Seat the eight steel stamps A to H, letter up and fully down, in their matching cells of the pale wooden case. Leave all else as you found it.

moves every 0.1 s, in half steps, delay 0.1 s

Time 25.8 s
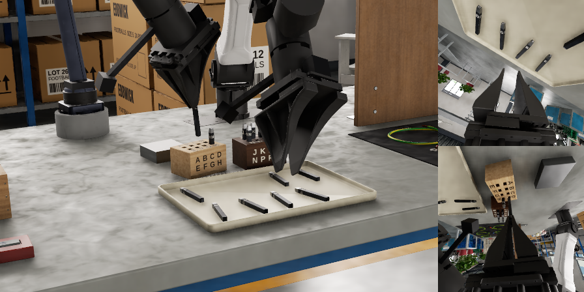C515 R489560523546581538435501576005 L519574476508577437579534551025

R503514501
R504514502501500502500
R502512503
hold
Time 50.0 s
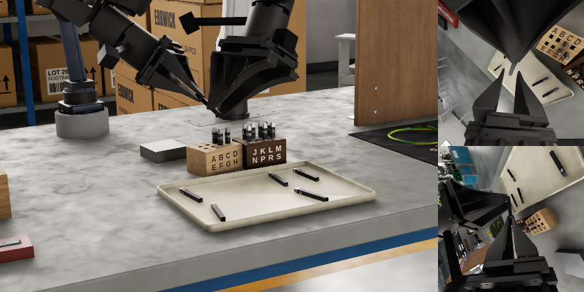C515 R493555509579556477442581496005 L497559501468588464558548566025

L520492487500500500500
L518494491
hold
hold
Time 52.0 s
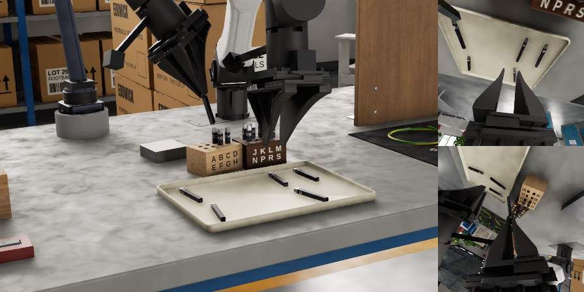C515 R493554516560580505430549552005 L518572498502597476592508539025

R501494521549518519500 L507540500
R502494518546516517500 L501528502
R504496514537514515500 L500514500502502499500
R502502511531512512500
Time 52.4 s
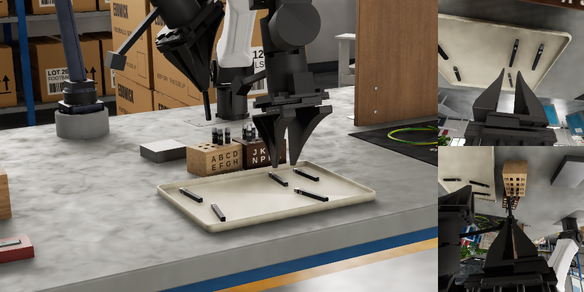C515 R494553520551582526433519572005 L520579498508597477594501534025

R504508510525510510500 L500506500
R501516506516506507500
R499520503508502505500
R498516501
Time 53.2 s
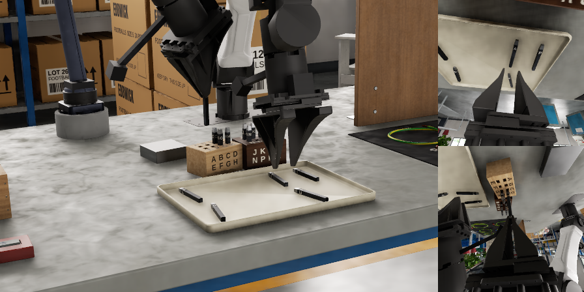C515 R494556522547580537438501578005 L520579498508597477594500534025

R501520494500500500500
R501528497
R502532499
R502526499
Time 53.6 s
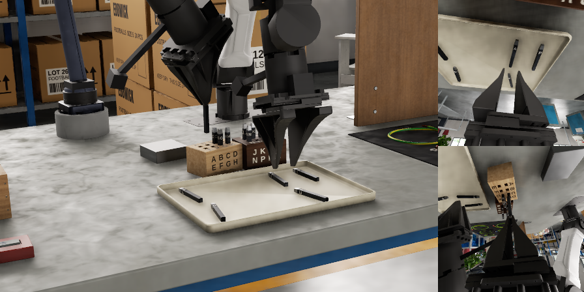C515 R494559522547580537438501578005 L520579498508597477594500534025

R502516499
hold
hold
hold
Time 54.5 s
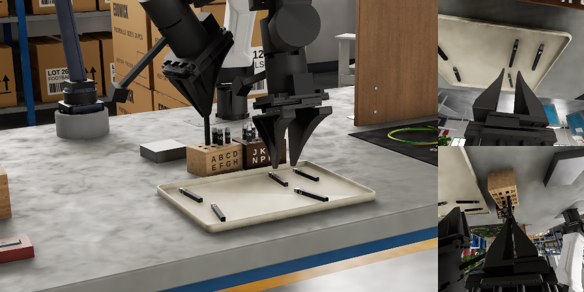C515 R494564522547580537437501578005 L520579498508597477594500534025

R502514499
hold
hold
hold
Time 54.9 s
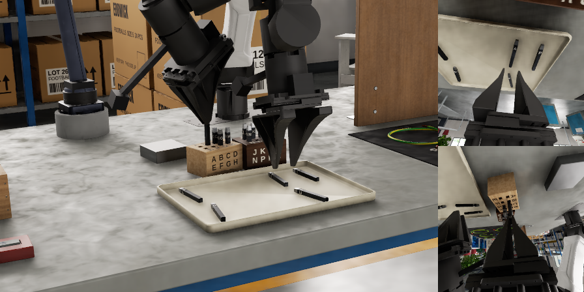C515 R494566522547580537437501578005 L520579498508597477594500534025

R500514500 L499514498
R498522501 L498522497
R499530503 L499530498
R500532500 L501532502
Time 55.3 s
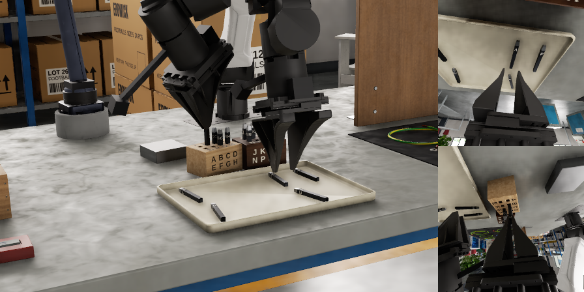C515 R494569522547580537437501578005 L520581497508597477594500533025

R499526503 L501528502
R500518500 L497520499
R499512498 L500512500
R500508500501500502510 L501508502500500500475
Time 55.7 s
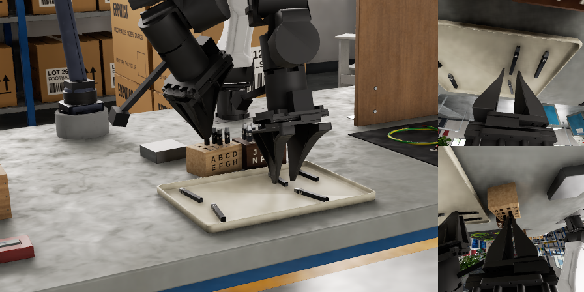C515 R494572522547580537438501578005 L520585497508597477594500533025

R499508503501500502508
hold
R499506503
R499502503
R500484500500500500500
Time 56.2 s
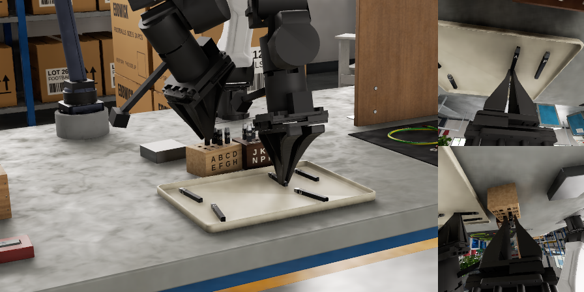C515 R494572522547580537437501578013 L520585497508597476594501533005

R499462498499500498500
R500444496492498495500
R499436498483494492500
R497446492470490486500
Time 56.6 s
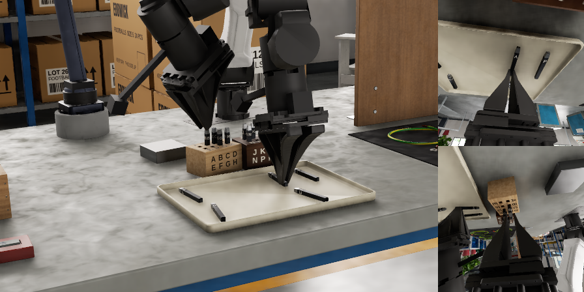C515 R493566522547581535437503577013 L520585497508597476594501533005

R495464491461486482512 L498502501
R491478489453482482500 L498484501500500500500
R490484487451482481500 L496464500500498504500
R489482486448482480500 L483448503501490516500
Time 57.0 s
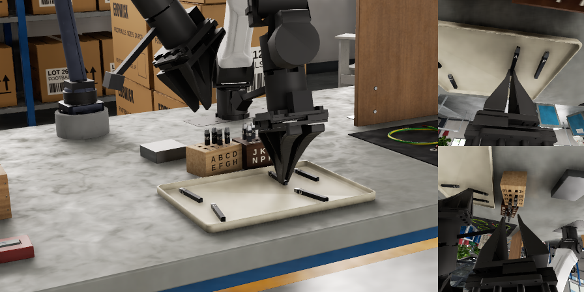C515 R492560520554582518431530566025 L520584498507597477594501534005

R489480486448482480500 L466438502503484528500
R490478487448482480500 L451440509506476541500
R491478489448482480500 L443442510507472545500
R491478489447480479500 L440444514507472550500
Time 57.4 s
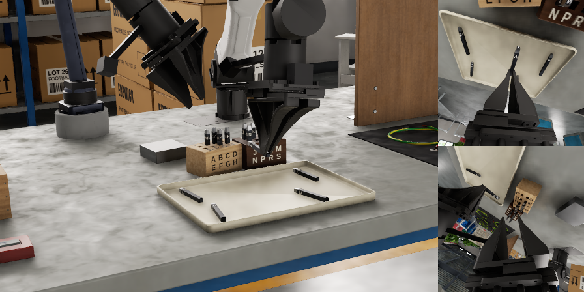C515 R490557517563578497430558542025 L513573499490597480587519545005

R490478487447480479500 L441440511506472551500
R490480487451482481500 L446440508503472547500
R494480490457486484500 L451442504502476541500
R496484493468488487500 L462454503503482531500
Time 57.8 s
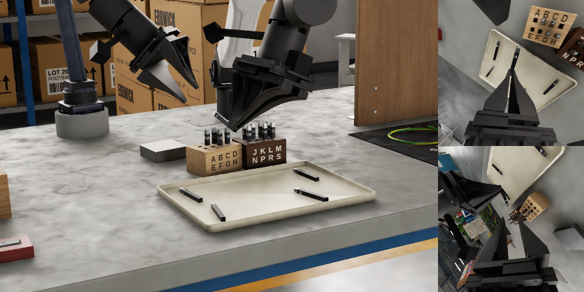C515 R489554515574565481436576510025 L502563501463591480568541561005

R495488496480492491500 L473468502501488521500
R494492499490496495500 L488482503500494512500
R497494499
hold
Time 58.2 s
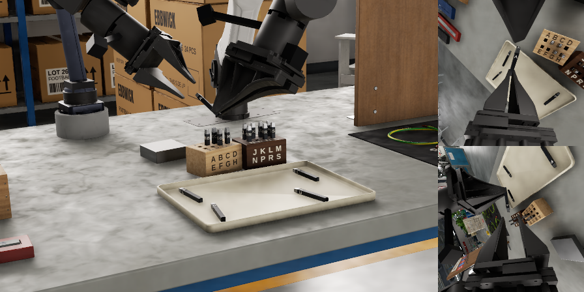C515 R488552514578559477439579498025 L497559501453586478558548566005

hold
R510498494496498500500
R520502483
R527506479496498500500
R523508476
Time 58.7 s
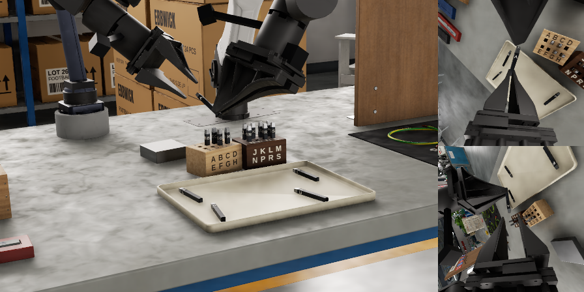C515 R489552513577559477439579496025 L497559501453586478558548566005

R518506480
R513502487
R509500495
hold
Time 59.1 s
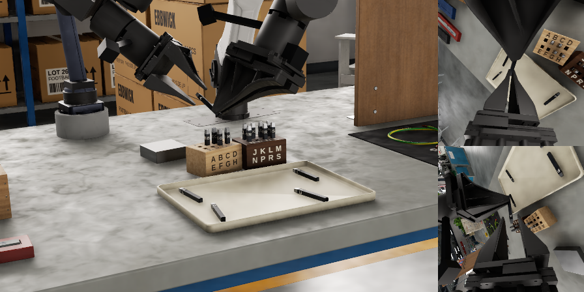C515 R492554509577559476438579495025 L497559501453586478558548566005

hold
R506498499499500498475
hold
hold
hold
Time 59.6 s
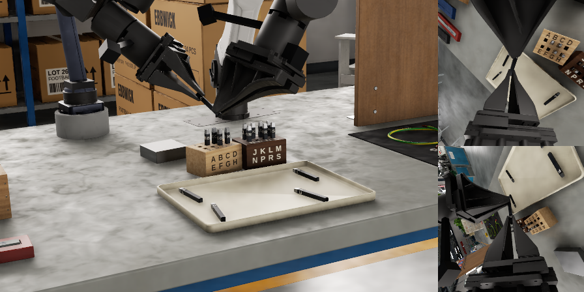C515 R493554509577559476438579495005 L497559501453586478558548566005

L498492501498500501520
hold
hold
hold
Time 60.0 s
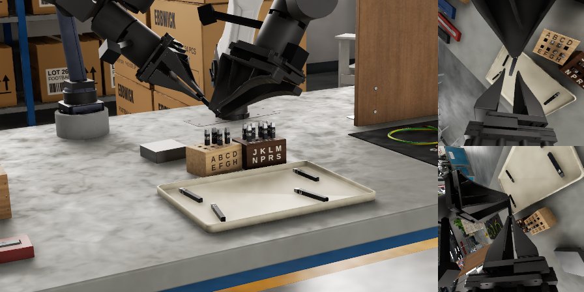C515 R493554509577559476438579495005 L497559501453586478558548566025

L503492498
L513492494500500500500
L518492491
L520496490501500502500
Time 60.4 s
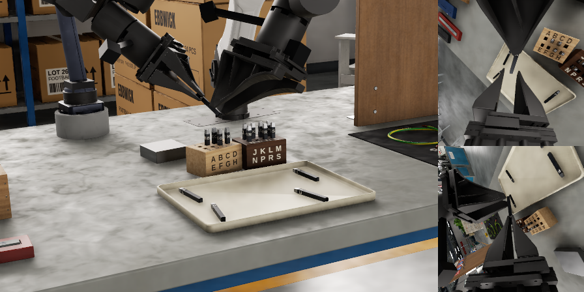C515 R493554509577559476438579495005 L499558500453586478558548566025

L514500496
L508502497
hold
hold
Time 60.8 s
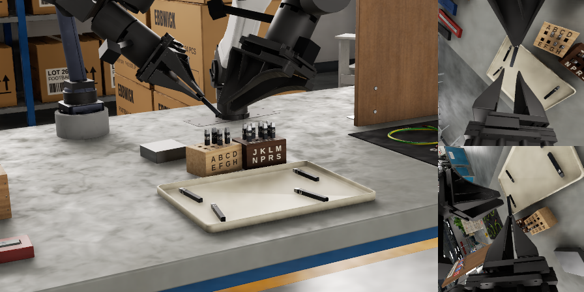C515 R493554509577559476438579495005 L501557500453586478558548566025

hold
R503500501507502503500 L509508492499500494500
R499502503516506507500 L520514483497500483500
R500500507528510511500 L543524471494500468500
R499498510539516514500 L558532461491500456500
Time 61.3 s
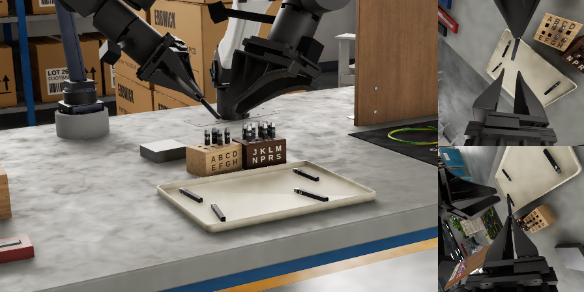C515 R492555510574563478436577502005 L503558498459588477561545565025

R498496513547520515500 L569540452490500445500
R498496515551520518500 L573544450491500440500
R498496515555520520500 L575548446493502439500
R496496517555522520500 L573552450492502441500
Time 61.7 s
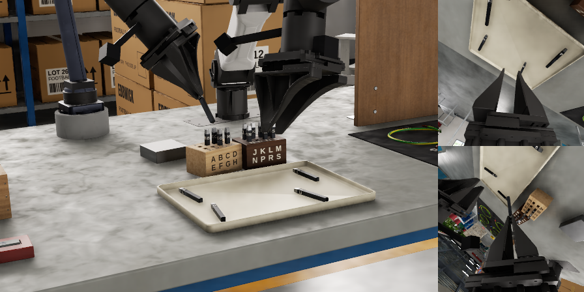C515 R492554512565576492430563533005 L517566489494596471574524563025

R496496517553522521500 L567554456492500449500
R494496518553520521500 L556554465493500458500
R498494515554520518500 L536540475494500471500
R498494515551520518500 L517530489496500486500
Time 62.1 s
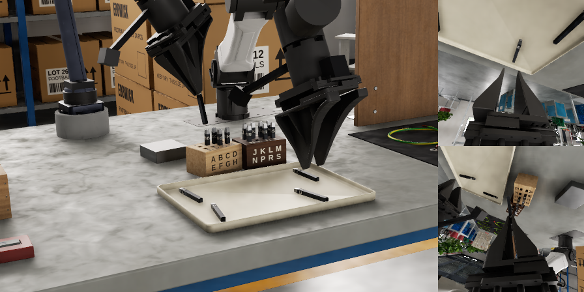C515 R491554516554583513430535561005 L529575480525591466578502563025

R498496513546518517500
R497500511538516516500
R498504508531512512500
R500508507524508509500
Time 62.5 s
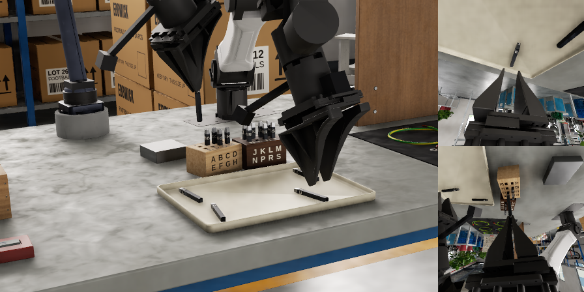C515 R490553518547582532435508576005 L530579480528590466578500563025

R500516504515506505500 L501488497
R501520502
R501516502504502502500
hold
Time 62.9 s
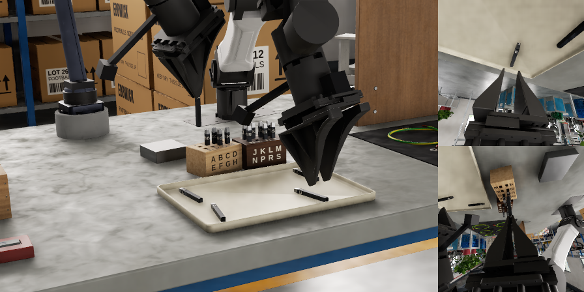C515 R490556519546581537438500578005 L531579480528590466578500563025

hold
hold
R501516497500500500500
R502528496499500498500
R501532497
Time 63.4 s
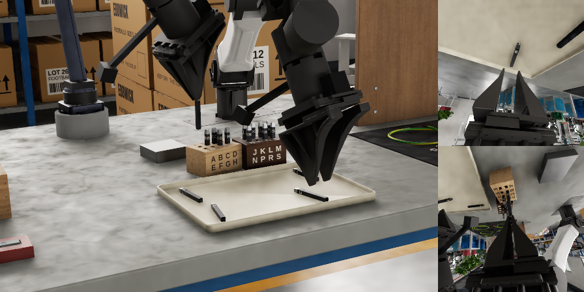C515 R490557519546581537438499578005 L530579480528590466578500563025

R499522498
R501510497
hold
R501496497499500498500
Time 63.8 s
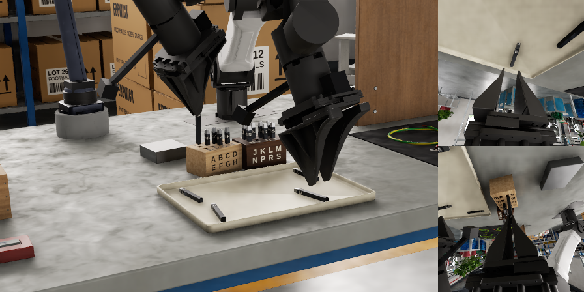C515 R490562519545581537438499578005 L530579480528590466578500563025

hold
R501498497
R501506497
R501516494
R501518497
R499516498
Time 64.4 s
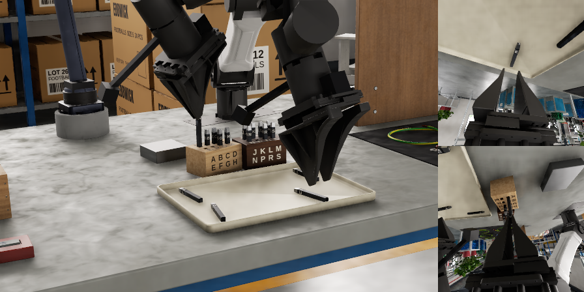C515 R491564519546581537438499578005 L530579480528590466578500563025

R499510498
hold
hold
hold
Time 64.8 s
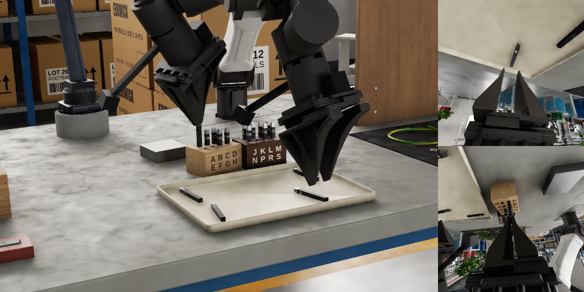C515 R491566519546581537438499578005 L530579480528590466578500563025

R499510498 L502500496
R499520498 L504512495494502499500
R499528498500500500500 L502516496
R497530499 L501514497
R498526497
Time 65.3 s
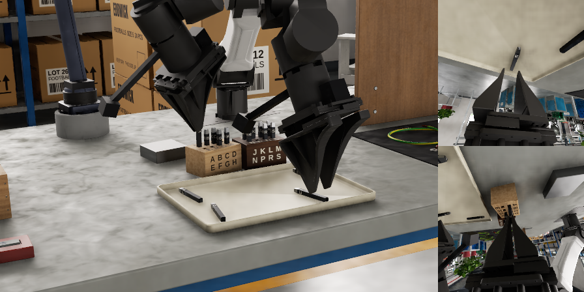C515 R491569520546581538437499578005 L531582480528589464578501562025

R500520500 L502498499
hold
R498508497501500502510 L503496501498500501475
R499508498501500502508
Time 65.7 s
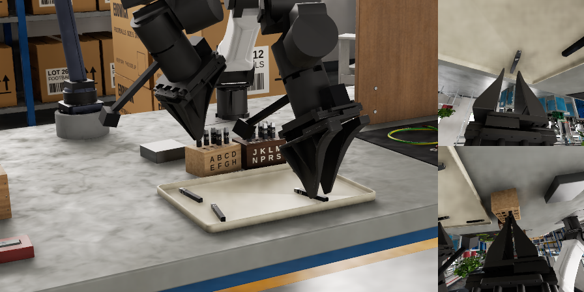C515 R491572520546581537437500578005 L531584480528589464578501562025

hold
hold
R499502498
R500484500500500500500
R502464499499500498500
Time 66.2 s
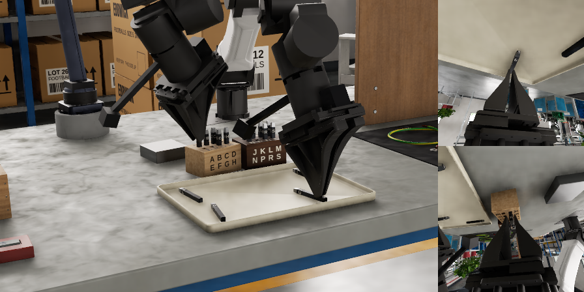C515 R490572519546581537437499578013 L531584480528589464578501562005

R502448496491498494500
R501442497480494491500
R499450494468490487500
R499464494461486482512 L500492500
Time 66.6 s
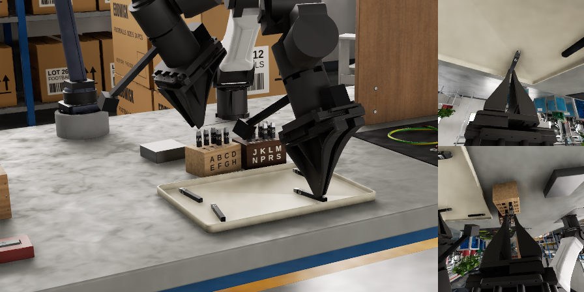C515 R490565519547582534436505577013 L531584480528589464578501562005

R494476494455482481500 L500480500
R493482493451482481500 L498468504499500503500
R495482491448482480500 L477450516500498514500
R495480491447480479500 L457438529500496526500
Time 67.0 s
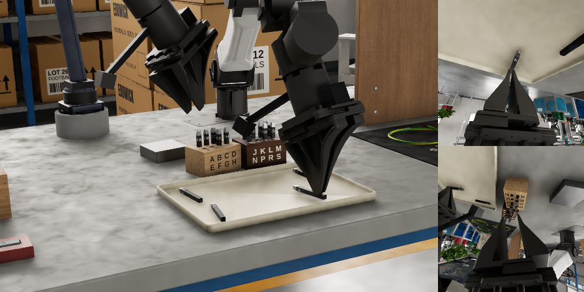C515 R490560518554583515431533564025 L530582480527589464578501562005

R496478490450480479500 L429432541498496539500
R496476490447480479500 L419434552498496546500
R497474492447482479500 L409438559498496553500
R496476493450482479500 L408440557498496553500
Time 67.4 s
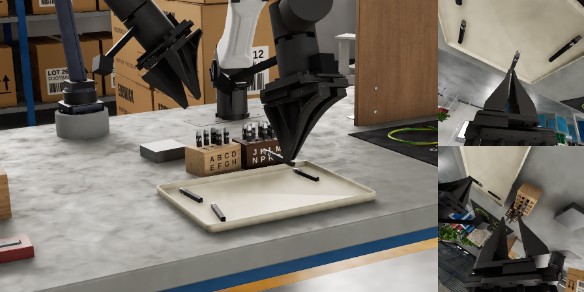C515 R489557516564576494430561538025 L518571488506593465575519564005

R496478493452482480500 L410444556498498550500
R497480495456484482500 L426450548499496543500
R498484497468488487500 L444462535498498532500
R499488498480492491500 L462472521498498520500
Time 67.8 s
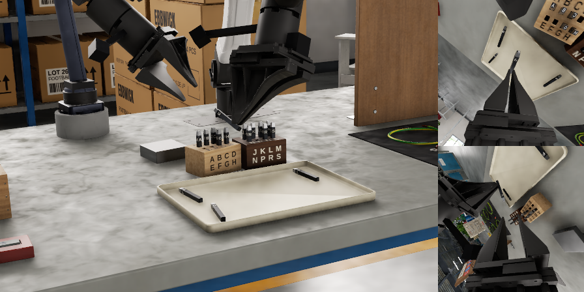C515 R488553515575563480437577507025 L502561498476590464563543565005

R497492499490496495500 L480484510499500510500
hold
L494492501
hold
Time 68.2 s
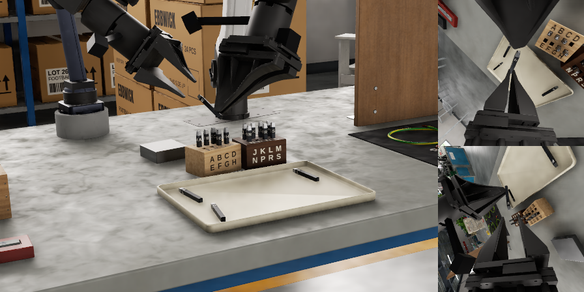C515 R488552514578559477439579498025 L497559501468588464558548566005

R502496499
R510504494496500498500
R521510489
R525516480
R524514474499500498500
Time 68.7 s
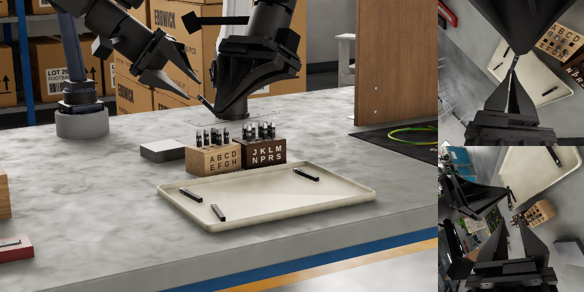C515 R491553513578558476440580496025 L497559501468588464558548566005

R519508477
R515502486
R509500492
R507498496
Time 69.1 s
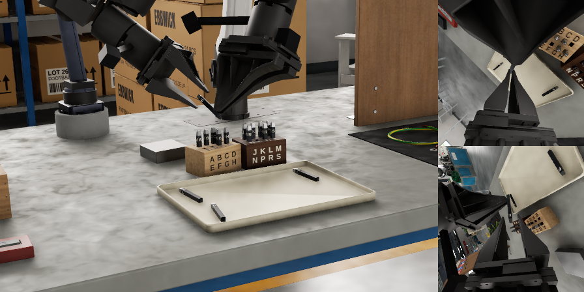C515 R493555509578557476440580496025 L497559501468588464558548566005

hold
R504498500500500500475
hold
hold
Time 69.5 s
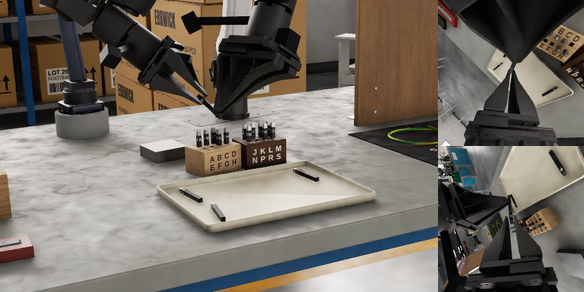C515 R493555509578558476440580496005 L497559501468588464558548566005

hold
L497492502498500501520
hold
L494494501
